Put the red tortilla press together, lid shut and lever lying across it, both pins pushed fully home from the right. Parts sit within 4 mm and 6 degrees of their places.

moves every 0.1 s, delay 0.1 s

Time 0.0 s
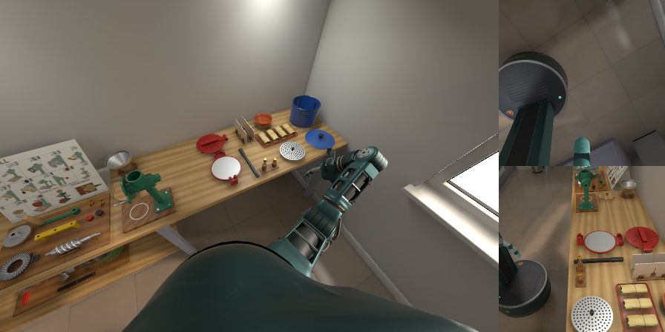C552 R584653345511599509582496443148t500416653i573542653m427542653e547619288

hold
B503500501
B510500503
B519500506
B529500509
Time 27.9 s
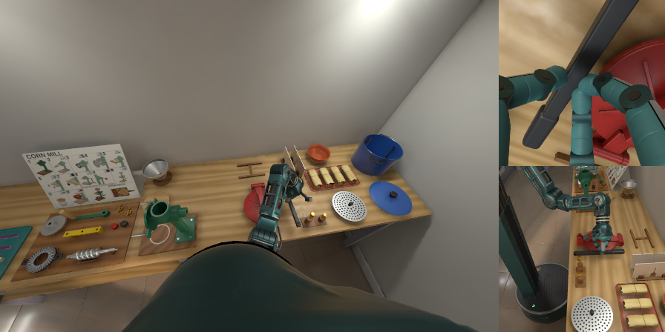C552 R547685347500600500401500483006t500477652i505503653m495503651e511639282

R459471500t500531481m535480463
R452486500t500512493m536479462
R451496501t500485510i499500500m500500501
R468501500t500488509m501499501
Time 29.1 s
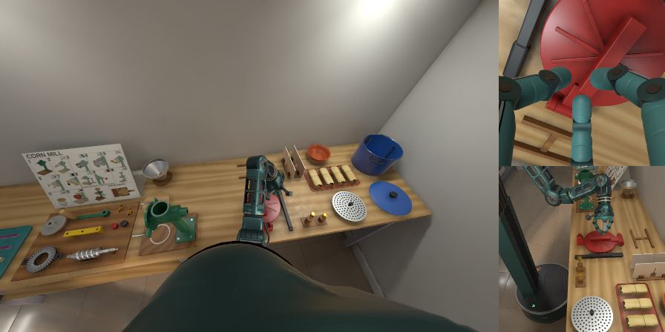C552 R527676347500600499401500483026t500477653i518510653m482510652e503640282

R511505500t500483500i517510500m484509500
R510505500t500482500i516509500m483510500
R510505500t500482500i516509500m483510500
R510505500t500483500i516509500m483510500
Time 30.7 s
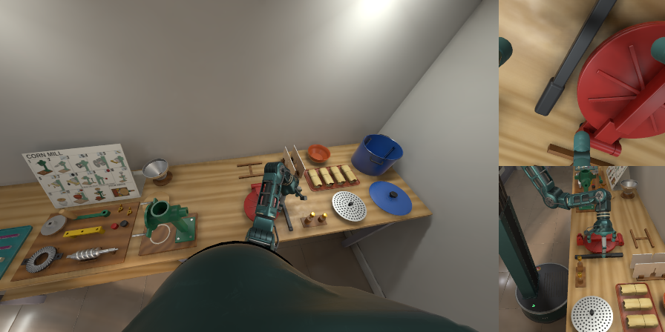C552 R544685347500600499401500484128t500428652i562536652m438536653e509639282

R508507500
R508507501
R507507500
R507507500
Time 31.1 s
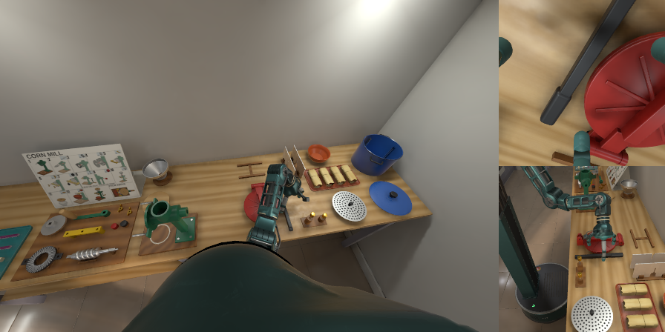C552 R547688347500600499401500484128t500428652i562536652m438536653e510639282

R506507500
R505506501
R503503500
hold
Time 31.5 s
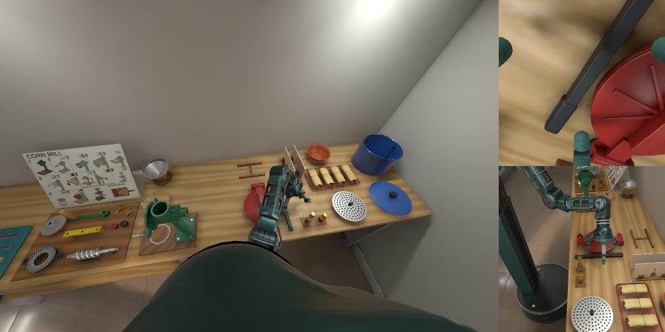C552 R549691347500600499401500484128t500428652i562536652m438536653e511639282

hold
R499505500
R499510500
R499513500
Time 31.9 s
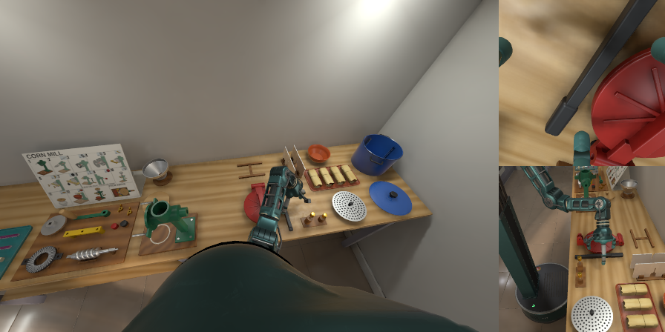C552 R549692347500600499401500484128t500428652i562536652m438536653e511639282

R500513500
R500513500
R500512500
R500511500
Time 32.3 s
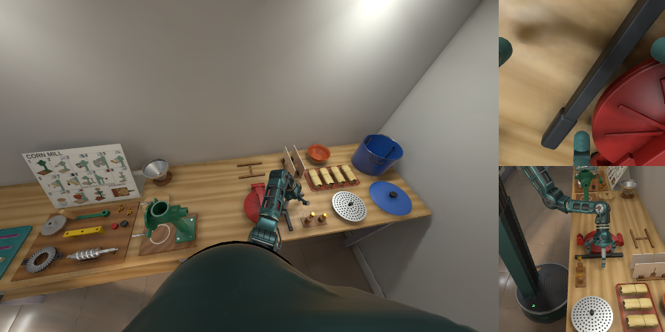C552 R549697347500600499401500484128t500428652i562536652m438536653e511639282

R500508501
R501505501
R503503500
R506502500
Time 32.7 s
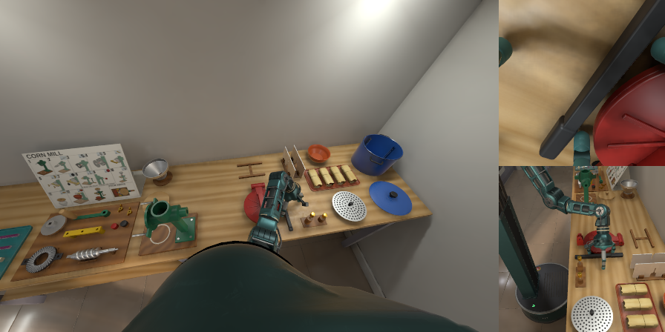C552 R550701348500600499401500484128t500428652i562536652m438536653e512639283

R508501501
R510500502
R511500502
R511500502
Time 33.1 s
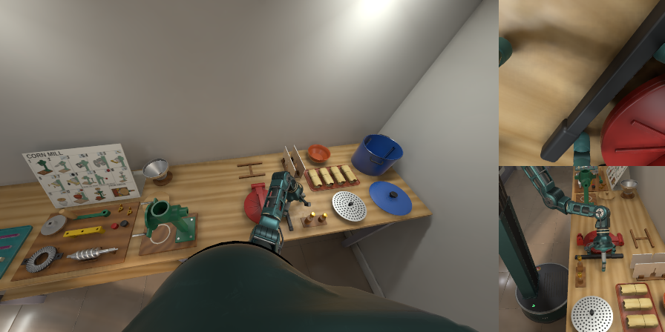C552 R553701348500600499401500484129t500428652i563536652m437536653e513638284

R509500502
R507500501i500500501
R505500500
R503500500m501499500
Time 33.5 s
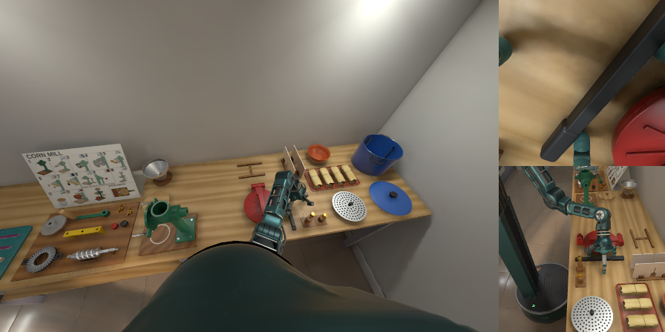C552 R556701349500600499401500484129t500427652i563537652m437536653e515637285

hold
Ri499499500
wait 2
R499500500t500503500i498499500
R497500499t500505500i496498500
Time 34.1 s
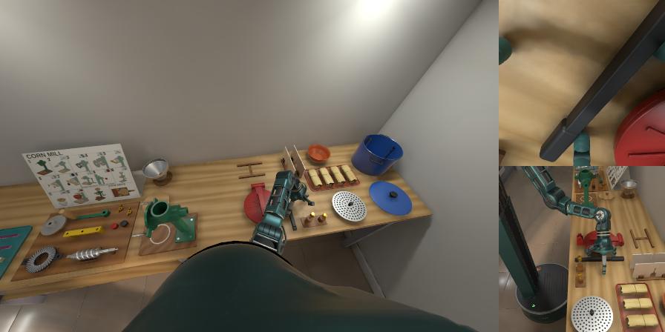C552 R557701349500600499401500484129t500427652i563536653m437536653e515637285

R496500499i496498500m499500500
R496500499t500503500i496498500
R496499500t500502500i496498500
R497500500t500502500i496498500
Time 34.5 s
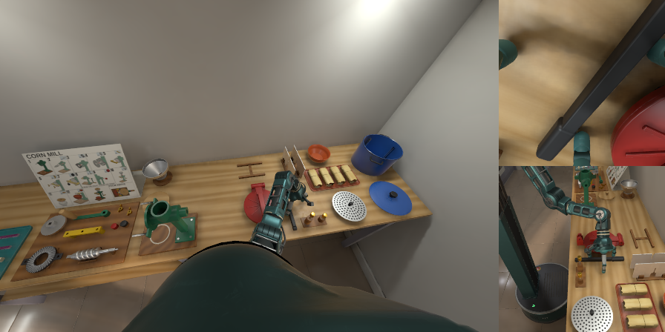C552 R555701348500600499401500484123t500432652i559534653m437536653e514637285

R497500500t500502500i496498500
Rt500502500i496498500
R498500499500501500500t500502500i496498500
R497500499t500502500i496498500
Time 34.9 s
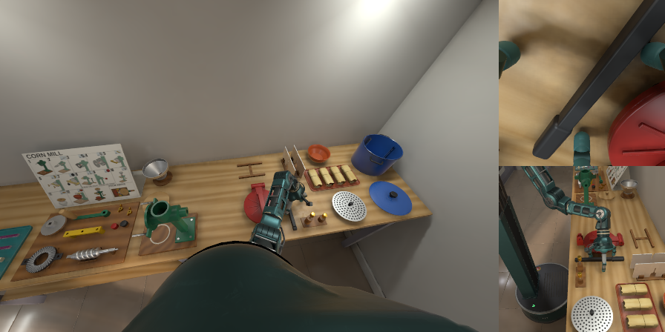C552 R554701348500600499401500484118t500434652i554531653m437536653e514637284

Rt500502500i496498500
R497499500t500502500i496498500
R497499500501501500500t500502500i496498500
R497500500t500502500i496498500
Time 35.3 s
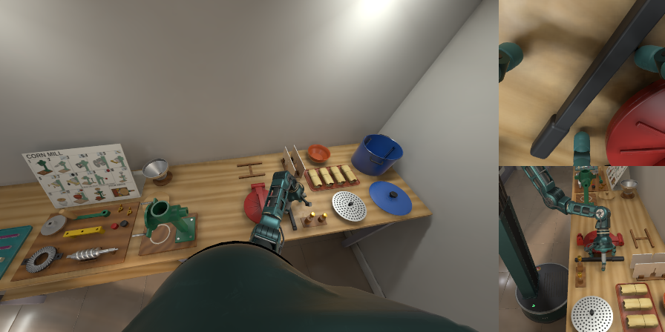C552 R553701348500600499401500485113t500437652i550529652m437536653e513638284

R498500500t500502500i496497500
R498500499t500503500i496497500
R498500499i496497500
R498500499500501500500t500502500i496497500
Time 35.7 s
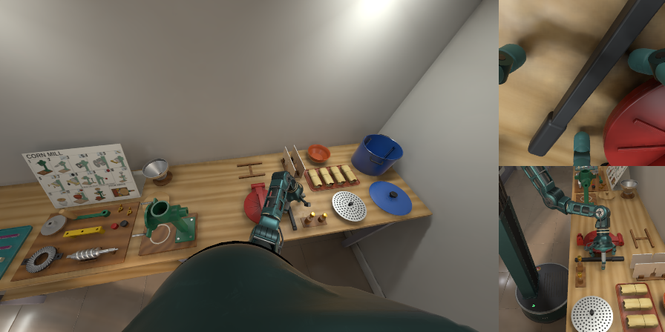C552 R552701348500600500401500486107t500439652i545526652m437536653e513638283

R497500500t500502501i496497500
R497500500i496498500
R498500500t500502500i496497500
R498500499500501500500t500502500i496497500
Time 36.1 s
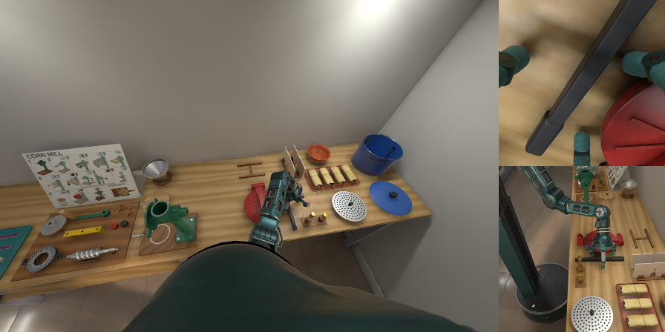C552 R551701348500600500401500487102t500442653i541523652m437536653e512638283

R497500499t500502500i496497500
R497500500t500502500i496497500
R497499500t500502500i496497500
Rt500502500i496497500
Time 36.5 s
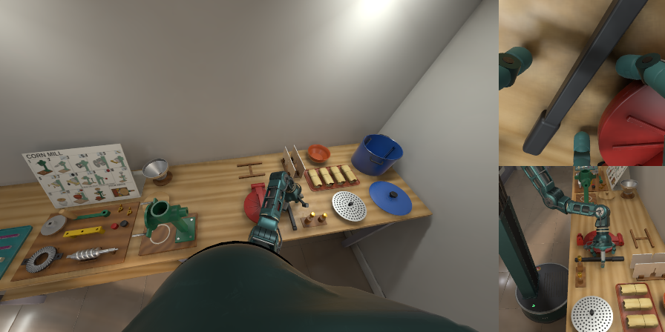C552 R550701348500600500401500488097t500444653i536521653m437536653e512638283

R498500499t500503500i495497500
R498500500t500504500i495497500
R498500500t500504500i496497500
Rt500505500i495497500
